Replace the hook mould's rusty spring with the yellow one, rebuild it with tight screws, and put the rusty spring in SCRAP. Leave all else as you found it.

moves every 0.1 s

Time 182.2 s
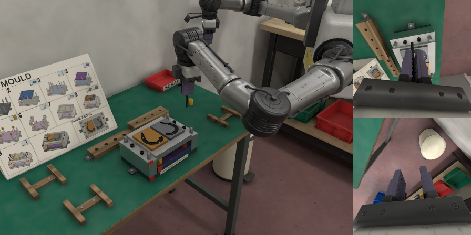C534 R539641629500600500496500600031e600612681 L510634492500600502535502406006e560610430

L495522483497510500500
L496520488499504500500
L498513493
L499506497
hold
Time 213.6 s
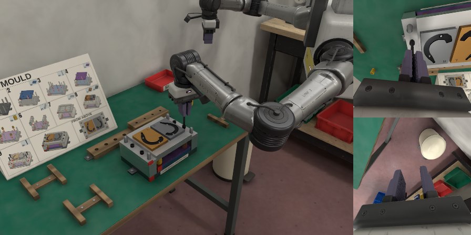C534 R539641629500600500496500600031e600612680 L509648486500600501410500456006e563619427

L500496500500500500500
L500491501500502501500
L500488501500512501500
L500489500500525500500
L500492499500539499500
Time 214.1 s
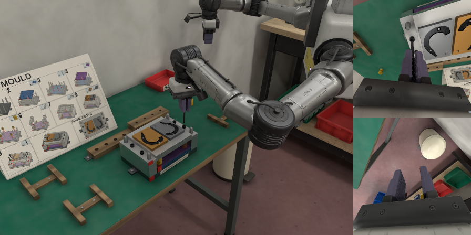C534 R539641629500600500496500600031e600612680 L509644486499600501403500474006e563618427

L499496499500549500500e499494500
L497498497500553500500
L495499494500554500500
L492499492500554500500
L489499490500554500500
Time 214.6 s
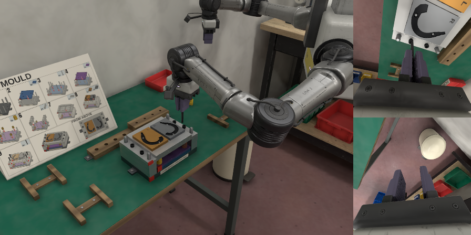C534 R539641629500600500496500600031e600612680 L507643484501600501425500566006e562617427

L487499488500553500500
L485499486500554500500
L483499484500554500500e499496501
L482499482500554501500e497494502
L482499481499554501500e499496501
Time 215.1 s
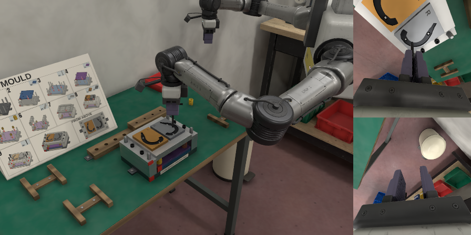C534 R539641629500600500496500600031e600612680 L498642476501600500517499599006e561615428

L481499481499554501500e497497503
L480500481500554500500e496496504
L480501480500554500500e496496504
L481500480500554500500
L481500481500554501500
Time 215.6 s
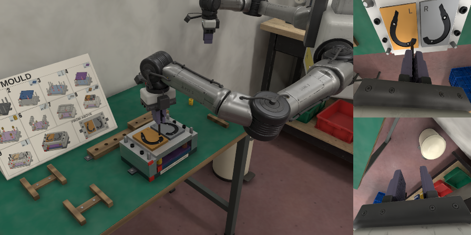C534 R539641629500600500496500600031e600612680 L488642465501600499593499537006e559613430

L482501482499554501500
L483501483499554501500
L484500485500554500500
L486500486500554500500e495494506
L488501489500554500500e495494506
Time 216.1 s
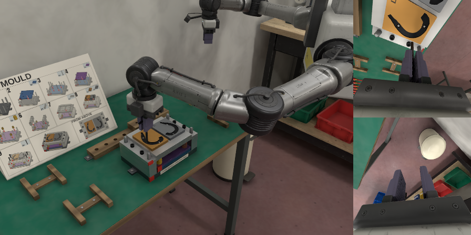C534 R539641629500600500496500600031e600612680 L479643456500600499580500440006e556611434

L491500491500552501500e496496504
L494500494500541501500
L496500495499528500500
L498500498499515500500
L499500500
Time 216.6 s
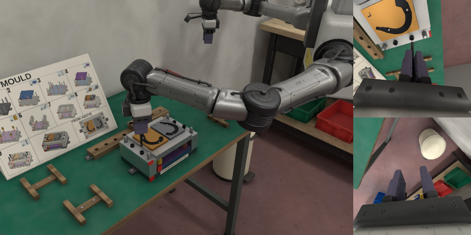C534 R539641629500600500496500600031e600612680 L475643452499600499527499404006e555610436

hold
hold
L500504500
L500507500501499500500
L500510500
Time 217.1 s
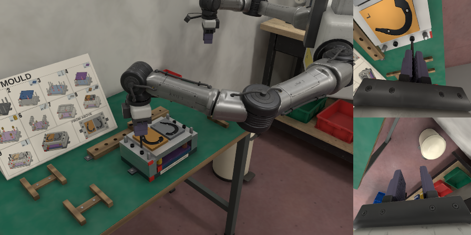C534 R539641629500600500496500600031e600612680 L475645452499600500527500404006e555611436

L500510500
L500508500
L500505500
L500504500
L500504500
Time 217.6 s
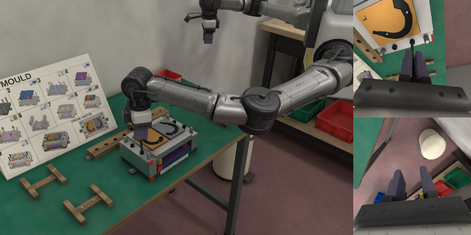C534 R539641629500600500496500600031e600612680 L475649452499600500527500404006e555613435

L500504500
L500504500
L500502500
hold
hold
L500501500500486500500
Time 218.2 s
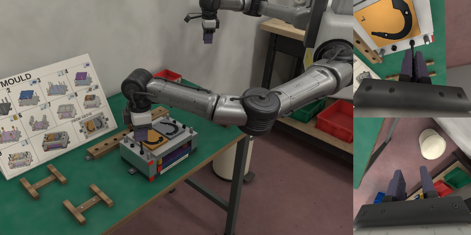C534 R539641629500600500496500600031e600612680 L475650452499600500530500405006e555613435

L500501500500471500500
L500501500500458500500
L500501500500448500500e499500501
L500501500500443500500
L500500500500442500500
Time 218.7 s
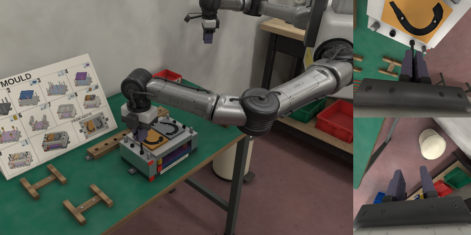C534 R539641629500600500496500600031e600612680 L475650452500600499593500464006e555614436

L500500500500443500500
L500500500500443500500e498498501
L500500500500443500500
L500500500500443500500
L500500500500443499500
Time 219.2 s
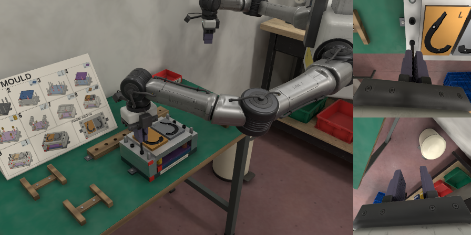C534 R539641629500600500496500600031e600612680 L475650452501600499576500565006e554615436

L500500500500443499500
L500500500500443500500
L500500500500443500500e501501500
L500500500500443500500
L500501500500443500500
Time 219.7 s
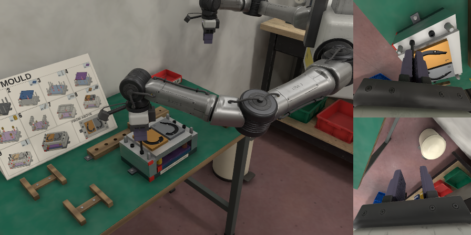C534 R539641629500600500496500600031e600612680 L475649452501600500478500597006e554616437

L500501500500443500500
L500501500500443500500e501501499
L500500500500443500500
L500500500500443500500
L500500500500442500500
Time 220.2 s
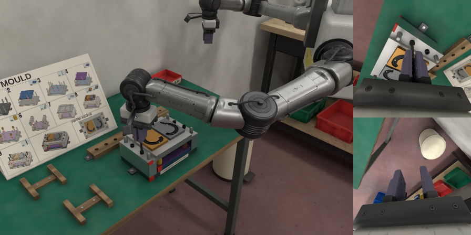C534 R539641629500600500496500600031e600612680 L475649452501600501403500526006e554617437

L500500500500443500500
L500500500500443500500e503501498
L500500500500445500500
L500501500500456500500
L500501500500470500500
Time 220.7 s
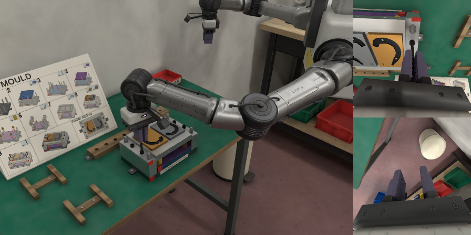C534 R539641629500600500496500600031e600612680 L475649452500600501423500437006e554619437

L500501500500485500500
hold
hold
L500497500
L500494500499503500500
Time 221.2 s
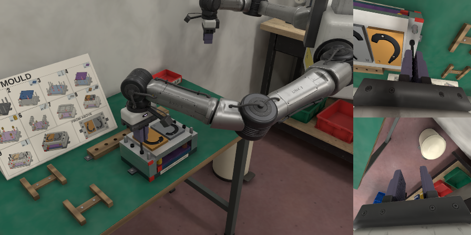C534 R539641629500600500496500600031e600612680 L475649452499600501428500431006e554619437

L500493500500515500500
L500496500500529500500
L500499500500542500500
L500500500500552500500e502494498
L500500501500557500500
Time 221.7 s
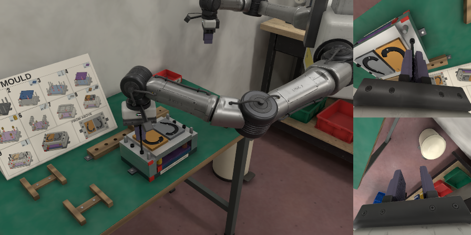C534 R539641629500600500496500600031e600612680 L475648452500600501400500497006e554617437

L500499500500558500500
L500500500500558500500
L500501500500558500500
L500501500500558500500
L500500500500558500500
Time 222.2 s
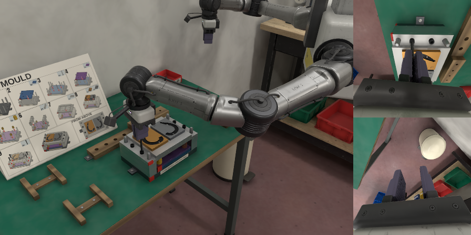C534 R539641629500600500496500600031e600612680 L475648452501600501452500587006e554616437

L500499500500558500500e500494499
L500500500500558500500
L500500499500558500500
L500500500500558500500
L500500500500558500500
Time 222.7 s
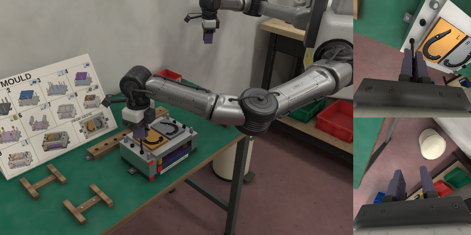C534 R539641629500600500496500600031e600612680 L475648452501600500556500583006e554615437

L500500500500558500500
L500500500500558500500e501494498
L500500500500558500500
L500499500500558500500
L500500500500558500500
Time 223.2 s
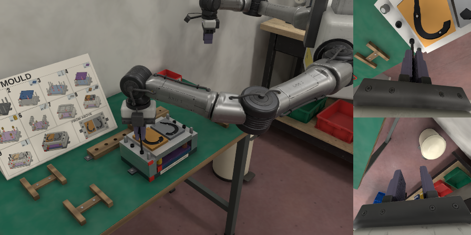C534 R539641629500600500496500600031e600612680 L475647452500600499599499487006e554613436

L500500500500558501500
L500500500500558501500
L500500500500558500500
L500500500500556500500e500497499
L500500500500544500500
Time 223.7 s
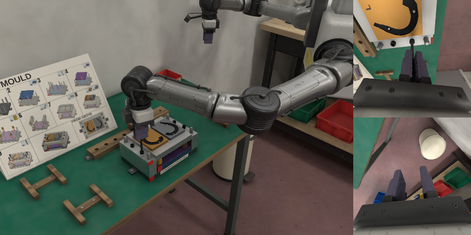C534 R539641629500600500496500600031e600612680 L475648452499600500538500407006e555613436

L500500500500531500500
L500501500500516500500
L500501500
L500502500
L500503500
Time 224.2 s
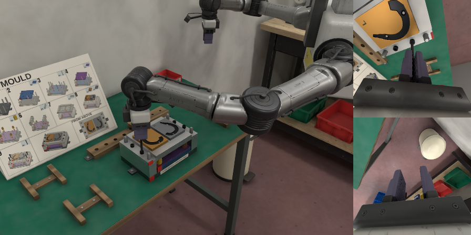C534 R539641629500600500496500600031e600612680 L475648452499600500518500402006e555613435

L500504500
L500504500
L500502500
hold
hold
L500501500500487500500
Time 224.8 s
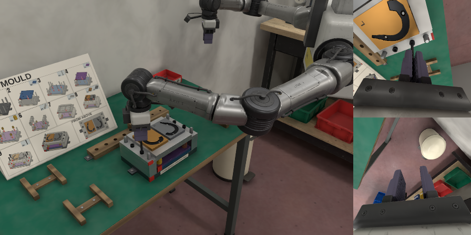C534 R539641629500600500496500600031e600612680 L475649452499600500521500402006e555613435

L500501500500471500500
L500501500500457500500e500499500
L500501500500447500500
L500500500500442500500
L500500500499442500500
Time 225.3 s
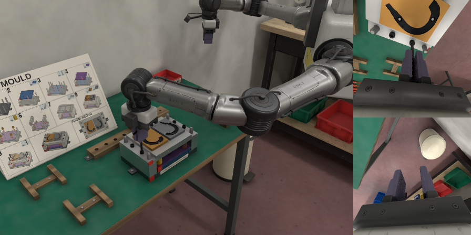C534 R539641629500600500496500600031e600612680 L475649452500600499590500457006e555614436

L500500500500441500500
L500500500500442500500e500501501
L500500500500442500500
L500500500500442500500
L500500500500442500500e499500501
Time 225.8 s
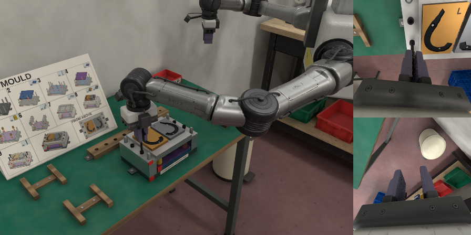C534 R539641629500600500496500600031e600612680 L475649452501600499579500561006e554615437

L500500500500441500500
L500500500500442500500
L500500500500442500500
L500500500501441500500e500501500
L500500500501442500500
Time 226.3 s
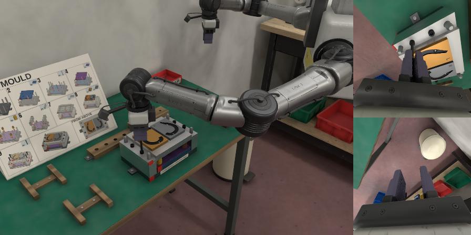C534 R539641629500600500496500600031e600612680 L475649452501600500481500598006e554616437

L500500500500442500500
L500500500500442500500
L500500500500442500500e501501499
L500500500500442500500
L500500500500442500500
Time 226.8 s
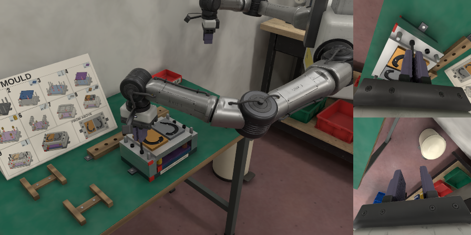C534 R539641629500600500496500600031e600612680 L475649452500600501404500528006e554617437

L500500500500441500500
L500500500500441500500
L500500500500445500500e501500499
L500500500500456500500
L500501500500470500500
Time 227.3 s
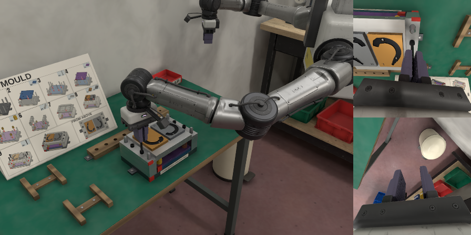C534 R539641629500600500496500600031e600612680 L475649452500600501422500437006e554618437

L500501500500484500500
hold
hold
L500497500500501500500
L500494500500504500500
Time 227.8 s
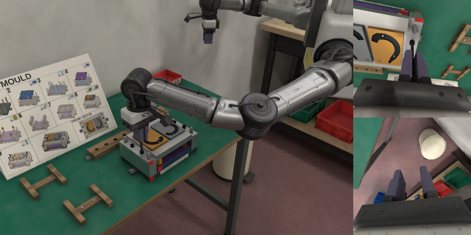C534 R539641629500600500496500600031e600612680 L475649452499600501428500431006e554619437

L500493500500515500500
L500496500500529500500
L500499500500543500500
L500500500500553500500
L500500500500557500500e500494499
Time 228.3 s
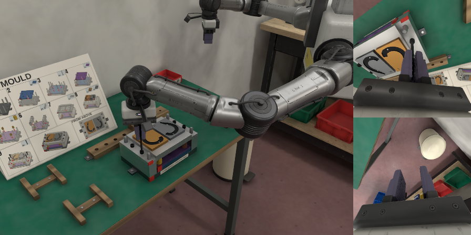C534 R539641629500600500496500600031e600612680 L475647452500600501400500497006e554617437

L500500500500557500500
L500500500500558500500
L500501500500558500500
L500500500500558500500
L500500500500558500500
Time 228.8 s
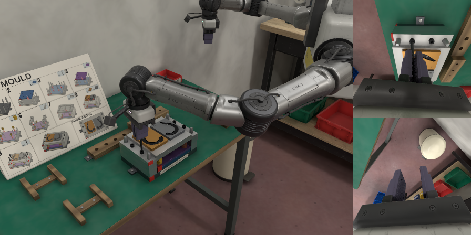C534 R539641629500600500496500600031e600612680 L475647452501600500452500588006e554616437

L500500500500558500500e500495499
L500500500500558500500
L500499500500558500500
L500500500500558500500
L500500500500558500500
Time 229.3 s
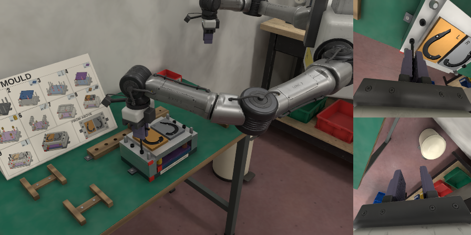C534 R539641629500600500496500600031e600612680 L475647452501600500557500582006e554614437

L500500500500558500500
L500500500500558500500e501495498
L500500500500558500500
L500499500500558500500
L500500500500557500500
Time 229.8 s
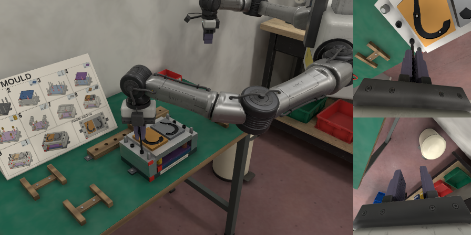C534 R539641629500600500496500600031e600612680 L475647452500600499599500487006e554613436

L500500500500558500500
L500500500500558500500
L500500500500558501500e501496497
L500500500500556501500
L500500500500545500500
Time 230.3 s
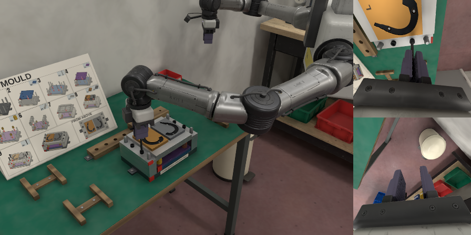C534 R539641629500600500496500600031e600612680 L475647452499600499537500407006e555612435

L500500500500530500500
L500500500500515500500
L500501500500505500500
L500503500
L500503500
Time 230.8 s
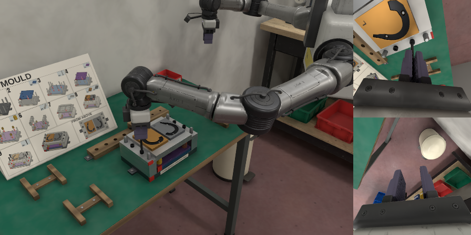C534 R539641629500600500496500600031e600612680 L475648452499600500517500401006e555613435

L500503500
L500504500
hold
L500501500
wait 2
L500501500500486500500
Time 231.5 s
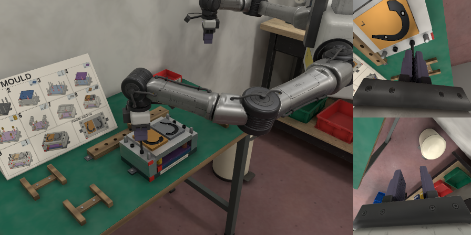C534 R539641629500600500496500600031e600612680 L475649452499600500517500402006e555613435

L500501500500470500500
L500501500500457500500
L500500500500447500500e498498501
L500500500500442500500
L500500500500442500500
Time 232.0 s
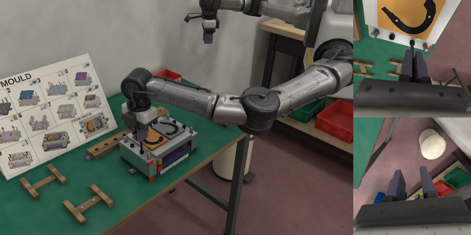C534 R539641629500600500496500600031e600612680 L475649452499600499585500447006e555613436

L500500500500442500500
L500500500500442500500
L500500500500442500500
L500500500500442500500e499499501
L500500500500442500500
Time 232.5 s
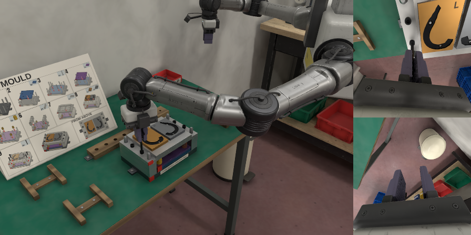C534 R539641629500600500496500600031e600612680 L475649452500600499586500552006e554614437

L500500500500442500500
L500500500500442500500
L500500500500442500500
L500500500501441500500e499500500
L500500500501441500500
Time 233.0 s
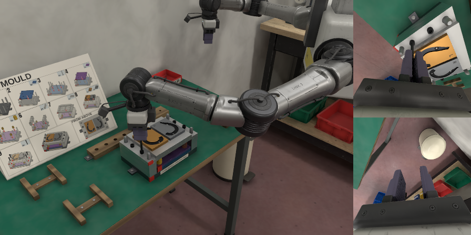C534 R539641629500600500496500600031e600612680 L475649452501600500492500600006e554616437

L500500500500442500500
L500500500500442500500
L500500500500441500500
L500500500500442500500e502502499
L500500500500442500500
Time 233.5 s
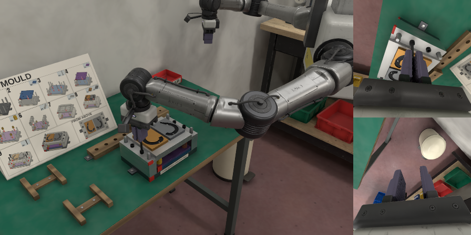C534 R539641629500600500496500600031e600612680 L475649452500600501407500538006e554617437

L500500500500442500500
L500500500500441500500e501501499
L500500500500444500500
L500500500500456500500
L500501500500470500500
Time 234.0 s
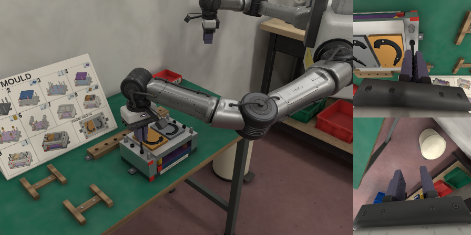C534 R539641629500600500496500600031e600612680 L475649452500600501419500441006e554618437

L500501500500484500500
hold
hold
L500497500500501501500
L500494500500504501500
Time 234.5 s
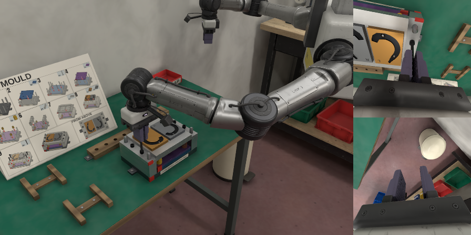C534 R539641629500600500496500600031e600612680 L475649452499600501428500431006e554619437

L500493500500515500500
L500496500500529500500
L500499500500543500500
L500500500500553500500e499495500
L500500500500556500500
